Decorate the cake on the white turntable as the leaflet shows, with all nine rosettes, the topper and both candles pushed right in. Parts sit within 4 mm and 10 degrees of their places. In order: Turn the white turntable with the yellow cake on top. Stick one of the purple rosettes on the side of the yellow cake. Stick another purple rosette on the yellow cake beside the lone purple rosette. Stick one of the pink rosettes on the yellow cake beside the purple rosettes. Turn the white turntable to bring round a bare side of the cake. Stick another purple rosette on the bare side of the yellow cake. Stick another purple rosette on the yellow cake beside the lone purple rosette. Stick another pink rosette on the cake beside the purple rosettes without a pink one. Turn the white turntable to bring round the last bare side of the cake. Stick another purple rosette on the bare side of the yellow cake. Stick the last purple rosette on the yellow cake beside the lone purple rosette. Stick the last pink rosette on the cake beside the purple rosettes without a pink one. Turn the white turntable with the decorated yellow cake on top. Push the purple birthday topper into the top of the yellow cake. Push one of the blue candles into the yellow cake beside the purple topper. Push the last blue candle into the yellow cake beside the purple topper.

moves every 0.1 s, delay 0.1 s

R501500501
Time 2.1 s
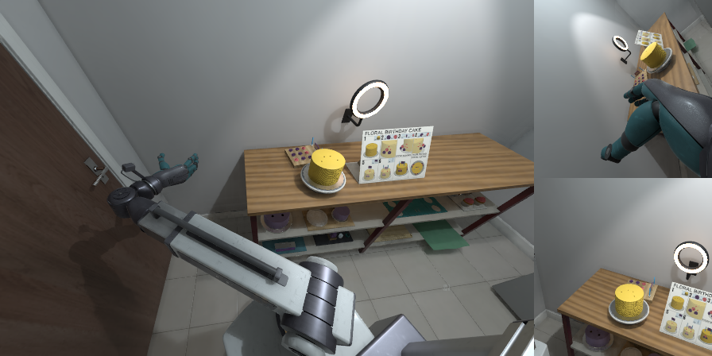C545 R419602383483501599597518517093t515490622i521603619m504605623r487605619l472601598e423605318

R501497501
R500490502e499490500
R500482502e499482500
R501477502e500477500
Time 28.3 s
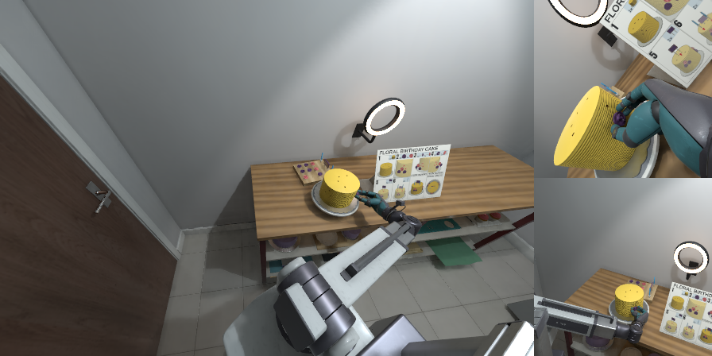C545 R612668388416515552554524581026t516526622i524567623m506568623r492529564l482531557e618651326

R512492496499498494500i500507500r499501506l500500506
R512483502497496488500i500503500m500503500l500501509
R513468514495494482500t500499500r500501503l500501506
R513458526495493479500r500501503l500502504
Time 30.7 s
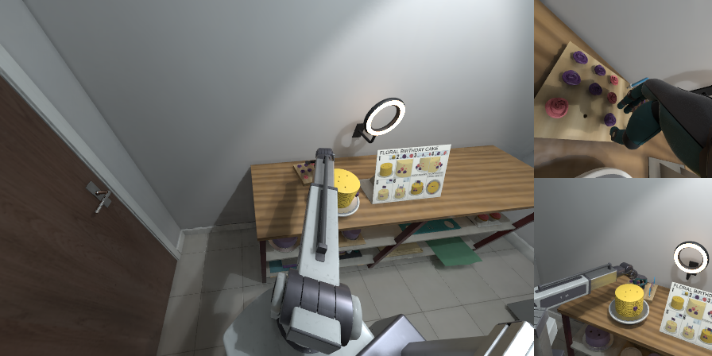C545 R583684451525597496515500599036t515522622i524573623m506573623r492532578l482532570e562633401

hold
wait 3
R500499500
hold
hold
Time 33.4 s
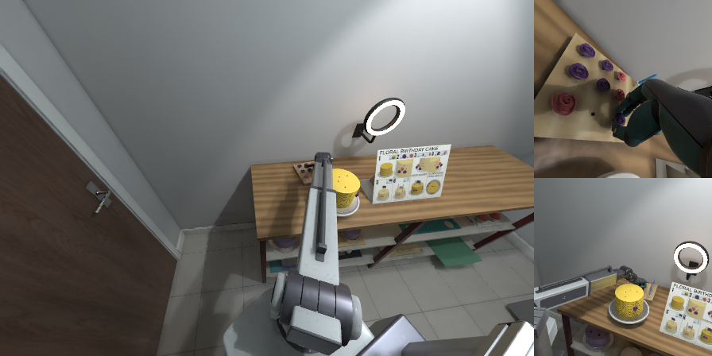C545 R583690451525597496515500599020t515529622i524562622m506565623r492530572l483530563e562638401

R499485501500501500500r500499496l501500498
R500482501500502503500r500499496
R503479500499503507500r500499496l500501498
R511470495498505513500r500500496
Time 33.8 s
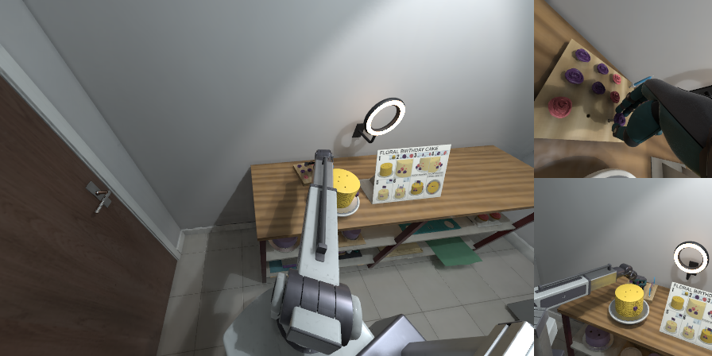C545 R583684451522597496517500599020t515529621i524562622m506565623r492528568l484530559e564631401

R519462489497507518500
R530456482496509521500t500508498r499500497l500501499
R538456477496509521500t500509497m500495498
R545461472497509521500t500510497i499496499r499500498
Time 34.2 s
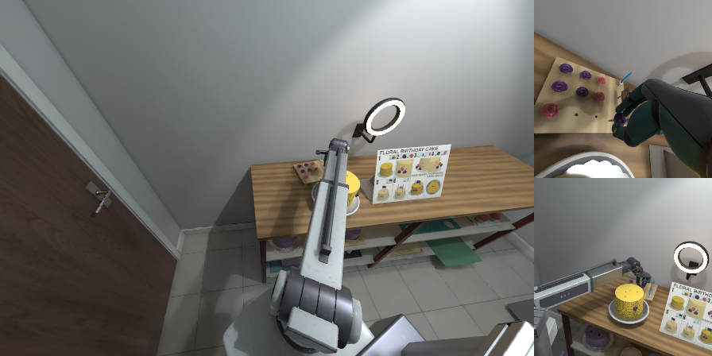C545 R592668445496600491526510596020t515529621i524562622m506565623r492528565l483531557e583614398

R549467469496509522500m500494498l501500500
R550476465496509524500
R550485462496510525500
R546496459495511526500
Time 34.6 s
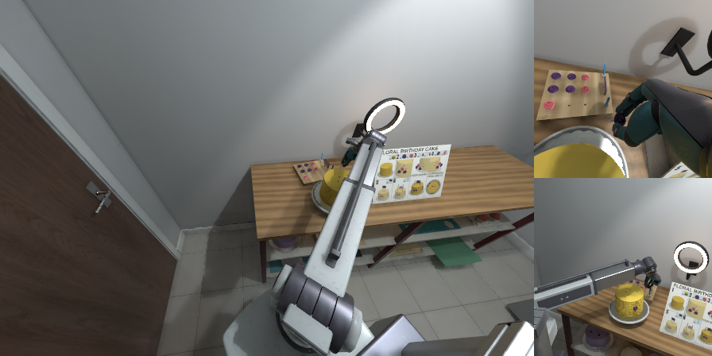C545 R611655430463592490533523591019t514529621i523562622m506565623r492528564l483531557e612606387

R539505459495512527500
R530512459495512528500
R522517461495511527500
R515521461495511527500
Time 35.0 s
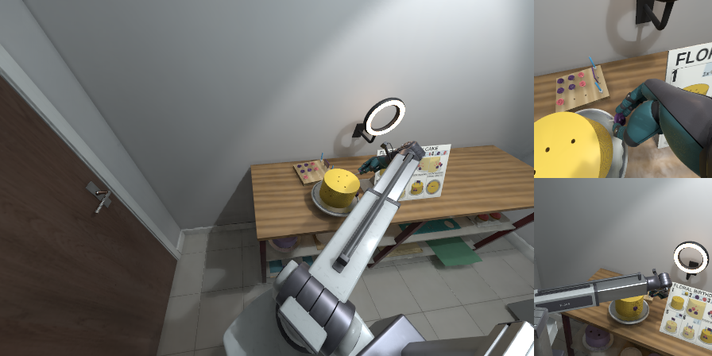C545 R624657413429570495535542584019t514529621i523562622m506565623r492528564l483531557e636616371

R508523463495511527500
R502522466495511526500
R498520472496510524500
R495515480496508520500
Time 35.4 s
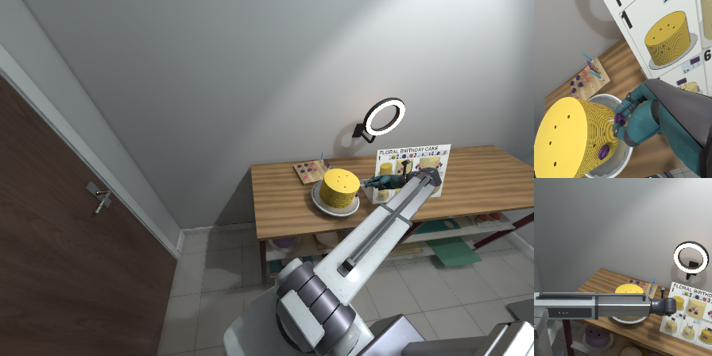C545 R626665398407538505528559576019t514529621i523562622m506565623r492528564l483531557e645633356

R495510488497506515500
R495505495498503509500
R497502498499502505500t502509498
R498500500
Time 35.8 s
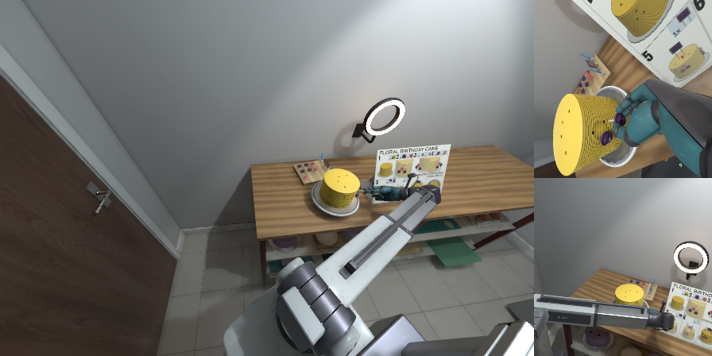C545 R625668394403519512522566572019t514529621i523562622m506565623r492528564l483531557e646640352

R499500500500500501500
hold
R499499501
hold
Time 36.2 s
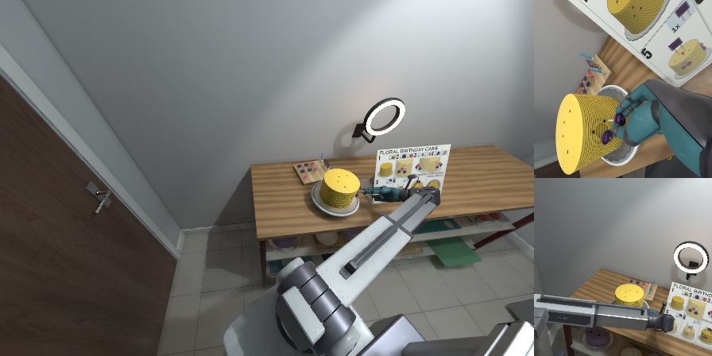C545 R625668394402517512520567572019t515529622i523562622m506565623r492528564l483531557e647641352

hold
hold
R498499501
hold
hold
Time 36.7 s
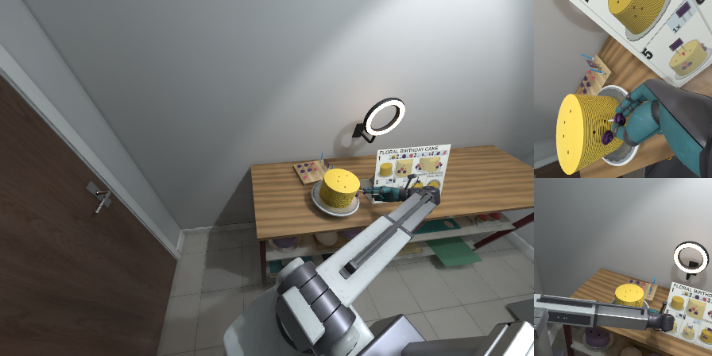C545 R624668394402517512521567572019t515529622i523562622m506565623r492528564l483531557e646640352

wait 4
R498499502499497498500
R497498504499493497500
R497498504499493497500
R498498503499494498500
